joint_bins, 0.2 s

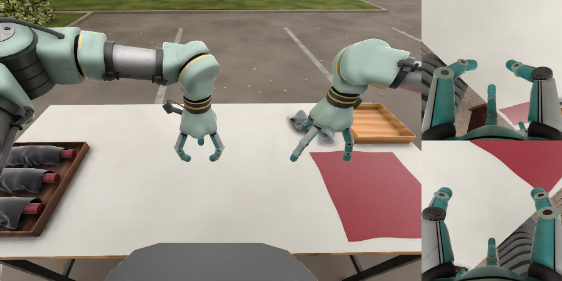R joints 102 52 -99 103 131 -107 -96, 492 -295 990, 0 0 -100, -100 -1 0, 142, tips 0 -82 147, 71 41 147, -71 41 147. L joints 106 17 -104 100 -104 94 52, 470 28 990, 0 0 -100, 100 0 0, 59, tips 0 38 147, 33 -19 147, -32 -19 147. Torso joints 360. Base. Head 0 45. Camera 108 -2 1397, 70 0 -71, 0 -100 0

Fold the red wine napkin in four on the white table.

128 128 128 128 128 128 128 255 128 128 128 128 128 128 128 128 128 128 128 128 128 128 128 128 107 128 128 128 128 128 128 128 128 128 128 128 81 128 128 128
